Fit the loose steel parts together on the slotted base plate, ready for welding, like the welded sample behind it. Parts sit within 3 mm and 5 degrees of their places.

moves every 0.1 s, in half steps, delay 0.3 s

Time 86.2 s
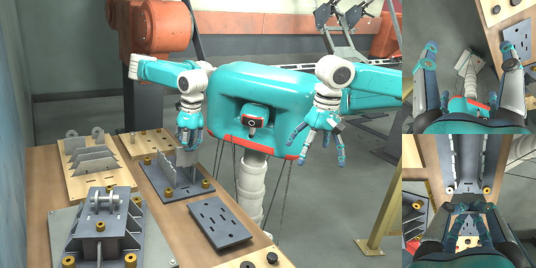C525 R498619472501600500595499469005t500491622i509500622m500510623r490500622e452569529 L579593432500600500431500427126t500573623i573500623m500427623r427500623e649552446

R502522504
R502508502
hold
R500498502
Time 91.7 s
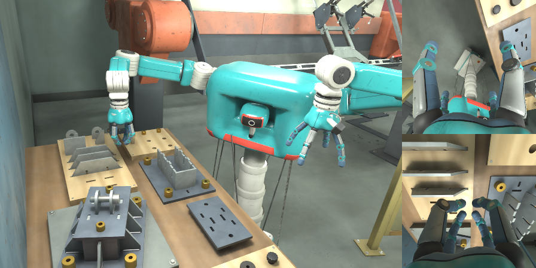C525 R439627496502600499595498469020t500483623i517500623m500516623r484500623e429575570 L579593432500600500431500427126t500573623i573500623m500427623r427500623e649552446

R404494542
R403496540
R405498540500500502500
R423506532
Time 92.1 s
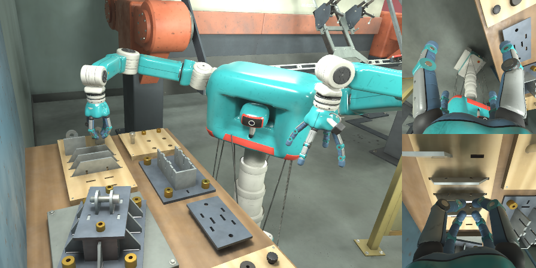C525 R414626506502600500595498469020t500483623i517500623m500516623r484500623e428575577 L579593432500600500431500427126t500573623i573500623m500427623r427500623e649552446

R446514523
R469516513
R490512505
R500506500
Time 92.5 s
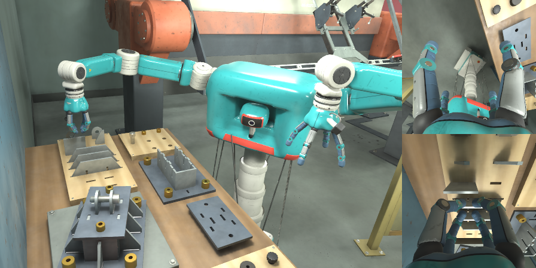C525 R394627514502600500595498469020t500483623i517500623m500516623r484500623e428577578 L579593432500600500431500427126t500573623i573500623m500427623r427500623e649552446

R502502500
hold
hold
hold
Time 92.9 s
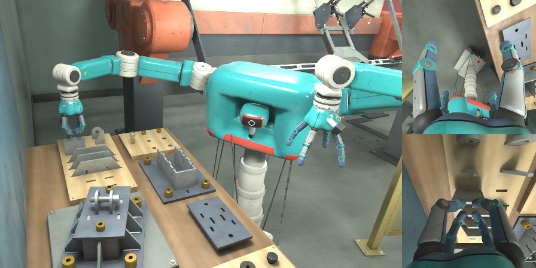C525 R390630515501600500595499469020t500483623i517500623m500516623r484500623e428578577 L579593432500600500431500427126t500573623i573500623m500427623r427500623e649552446

R502508502t500496500i503500500m500504500r496500500
R502518502
R500522502i503500500
R500522502
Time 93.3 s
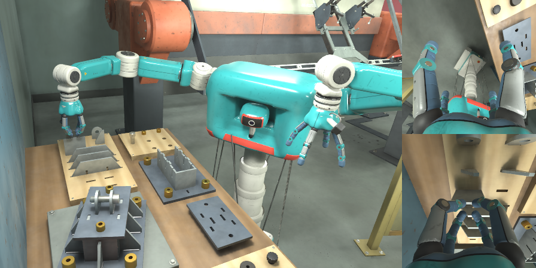C525 R390631515501600500595499469020t500483623i517500623m500517623r484500623e428578577 L579593432500600500431500427126t500573623i573500623m500427623r427500623e649552446

R502516502500500502500e500498502
R502510502
R500502502
hold
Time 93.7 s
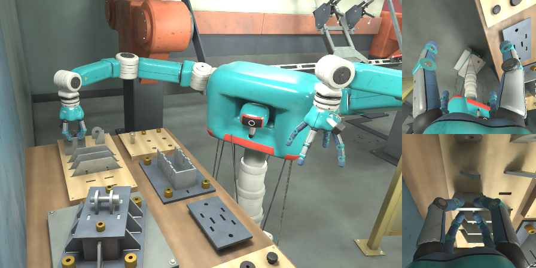C525 R390637515501600500595499469027t500479623i520500623m500520623r480500623e428580578 L579593432500600500431500427126t500573623i573500623m500427623r427500623e649552446

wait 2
Rt500504500i496500500m500496500r505500500
hold
Rt500504500i495500500m500496500
Rt500504500i495500500m500495500r505500500
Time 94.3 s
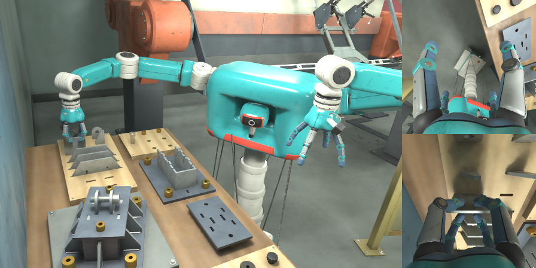C525 R390638515500600500595500469028t500479623i520500623m500520623r480500623e428580578 L579593432500600500431500427126t500573623i573500623m500427623r427500623e649552446

Rt500504500i495500500m500495500r505500500
Rt500504500i495500500m500495500r505500500
Rt500504500i495500500m500495500r505500500
Rt500504500i497500500m500495500r501500500
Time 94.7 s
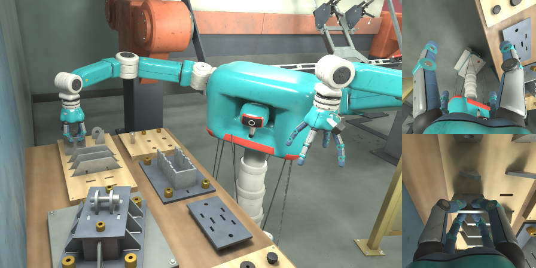C525 R390638515500600500595500469017t500485623i515500623m500515623r485500623e428580578 L579593432500600500431500427126t500573623i573500623m500427623r427500623e649552446

Rt500503498i493500496m500494496r507500496
Rt500512492i480500487m500481487r520500487
Rt500520486i470500477m500471477r530500477
Rt500521485i469500475m500470476r531500475
R502488500r530500476
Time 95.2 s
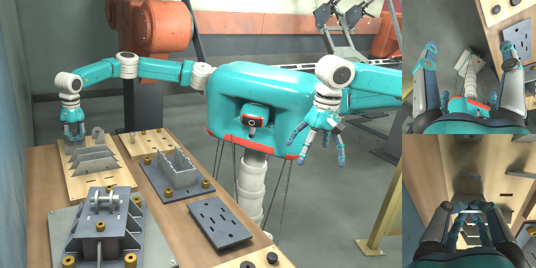C525 R390637515500600500595500469010t500488623i512500624m500512624r488500624e428580578 L579593432500600500431500427126t500573623i573500623m500427623r427500623e649552446

R502476502
R502458502
R504438502t500519487
R516426502
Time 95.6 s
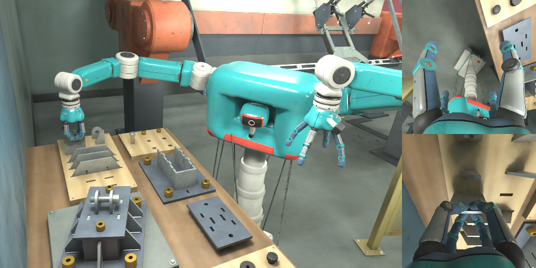C525 R391637515500600500595500469006t500491621i510500622m500510622r491500622e428580578 L579593432500600500431500427126t500573623i573500623m500427623r427500623e649552446

R538420500
R562434500
R584460500
R597486500
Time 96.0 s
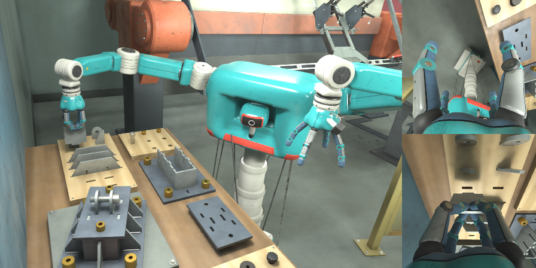C525 R393624515500600500595500469006t500491621i510500622m500510622r491500622e428575579 L579593432500600500431500427126t500573623i573500623m500427623r427500623e649552446

R600502500500500498500
R600510498
R600510498
R600510498
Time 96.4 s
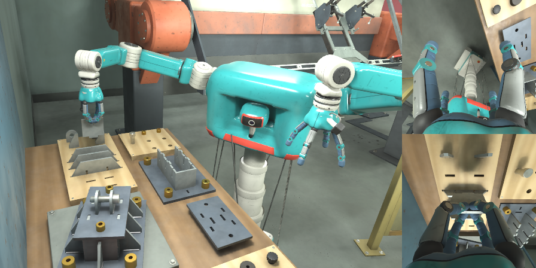C525 R412617515499600500595501469006t500491621i510500622m500510622r491500622e429571585 L579593432500600500431500427126t500573623i573500623m500427623r427500623e649552446

R600510498
R600508498
R598508498e500498480
R598510498e501494472
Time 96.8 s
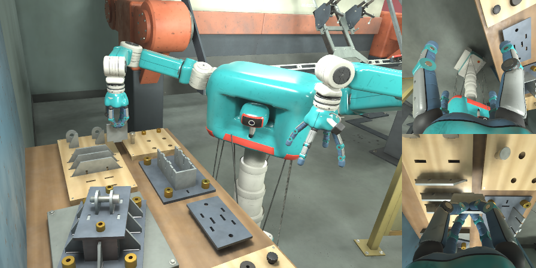C525 R434620514500600500595500469006t500491621i510500622m500510622r491500622e429570587 L579593432500600500431500427126t500573623i573500623m500427623r427500623e649552446

R600510498
R599514500
R594522499
R578530498
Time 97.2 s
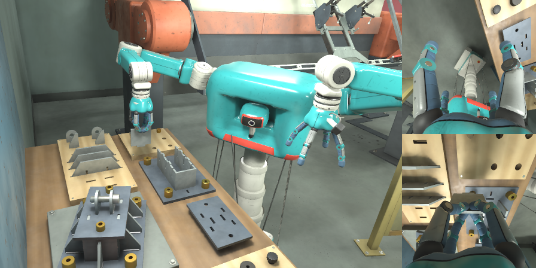C525 R456623514500600500595500469006t500491621i510500622m500510622r491500622e429570583 L579593432500600500431500427126t500573623i573500623m500427623r427500623e649552446

R552536501
R526532501
R508520501
R502510502
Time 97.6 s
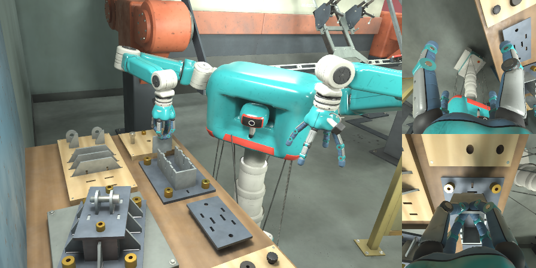C525 R474629513500600499595500469006t500491621i510500622m500510622r491500622e429572572 L579593432500600500431500427126t500573623i573500623m500427623r427500623e649552446

hold
hold
hold
R502498500
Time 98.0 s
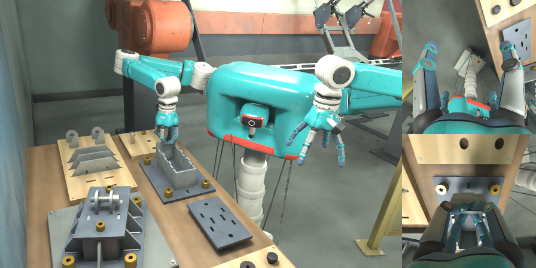C525 R476634513500600500595500469006t500491621i510500622m500510622r491500622e429575569 L579593432500600500431500427126t500573623i573500623m500427623r427500623e649552446

R504502498498500498500
R504506498496500496500
R502506500
R502506500498500498500i469500474
R502506500
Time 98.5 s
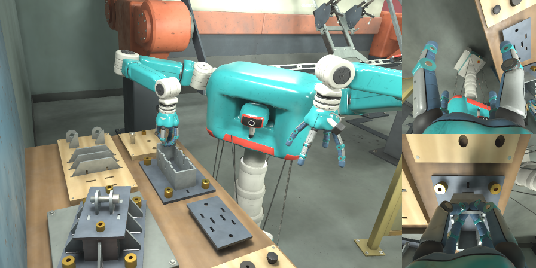C525 R477635513501600499595499469006t500491621i510500622m500510622r491500622e429576569 L579593432500600500431500427126t500573623i573500623m500427623r427500623e649552446

R502506500
R502508502
R500508502
R500508502
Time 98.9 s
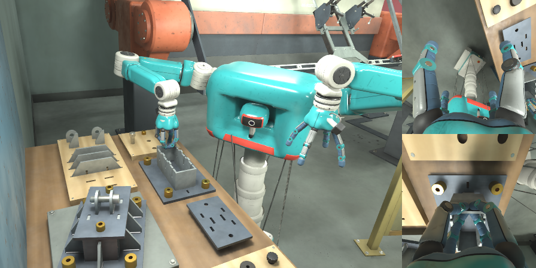C525 R477637512503600497595497469006t500491621i510500622m500510622r491500622e429577570 L579593432500600500431500427126t500573623i573500623m500427623r427500623e649552446

R502504502
R502502502
hold
hold
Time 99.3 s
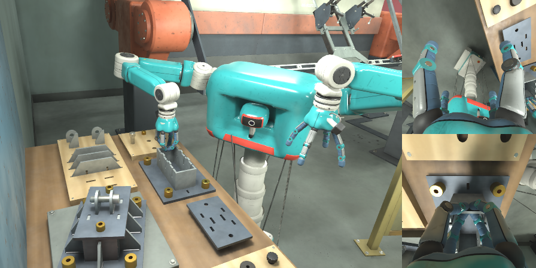C525 R477640512503600497595497469006t500491621i510500622m500510622r491500622e429578569 L579593432500600500431500427126t500573623i573500623m500427623r427500623e649552446

R500496502
hold
hold
hold
R502498500t500513492i477501484m500478485r522501485
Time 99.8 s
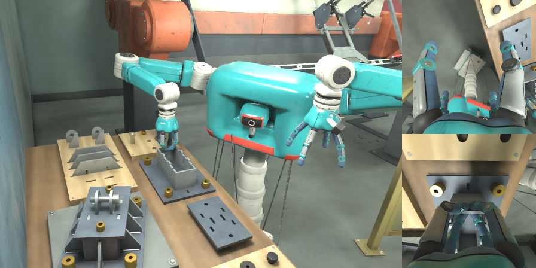C525 R477640512503600497595497469006t500491621i510500622m500510622r491500622e429578569 L579593432500600500431500427126t500573623i573500623m500427623r427500623e649552446

Rt500504498i492500496m500493496r507500496
R500498502t500499500i501500500m500501500r499500500
Rt500498500i502500500m500502500r498500500
Rt500497500i503500500m500503500r497500500
hold
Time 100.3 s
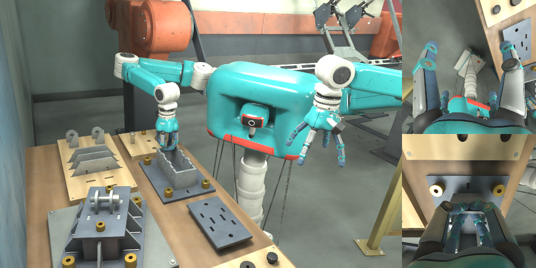C525 R477640512503600497595497469007t500490622i510500622m500510622r490500622e429578569 L579593432500600500431500427126t500573623i573500623m500427623r427500623e649552446

Ri502500500
hold
R502494502
R502484502
R498470504
R483458510500492502500t500501500
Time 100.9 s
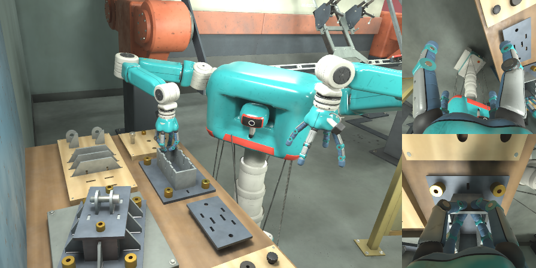C525 R477640512503600497595497469014t500486622i514500623m500514622r487500622e429578569 L579593432500600500431500427126t500573623i573500623m500427623r427500623e649552446

R465454515500482502500t500500501i501500500m500501500r498500500
R440462524500476500500t500498500i502500500m500502500
R419474532500472500500t500497501r498500501
R411486537500472502500m500502501r498500501
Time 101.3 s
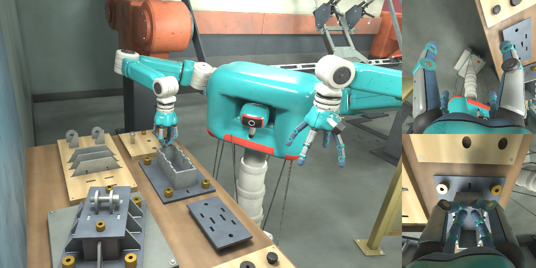C525 R474633514502600497596497473014t500487622i514500623m500514622r486500622e429576571 L579593432500600500431500427126t500573623i573500623m500427623r427500623e649552446

R411494539500472502500i501500501
R409496537502470502500r499500500
R409496537502470502500
R409496537500472502500
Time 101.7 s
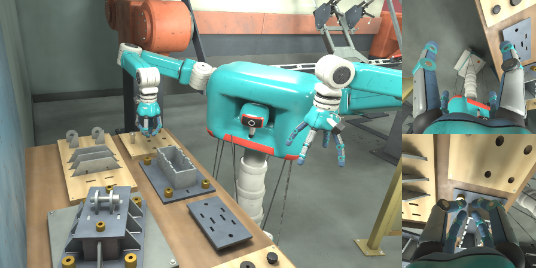C525 R456629520502600498600498493019t500484623i516500623m500516623r484500623e429572587 L579593432500600500431500427126t500573623i573500623m500427623r427500623e649552446

R409496537500472502500
R411496537500470502500t500499500
R411496537500470502500
R409498537500472502500
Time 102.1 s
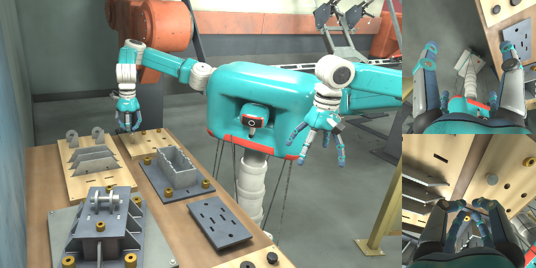C525 R436628528501600499599499515019t500484623i516500623m500517623r483500623e431570601 L579593432500600500431500427126t500573623i573500623m500427623r427500623e649552446

R415504537500474502500
R435514529500478502500
R458520518500484502500
R479516508500492502500
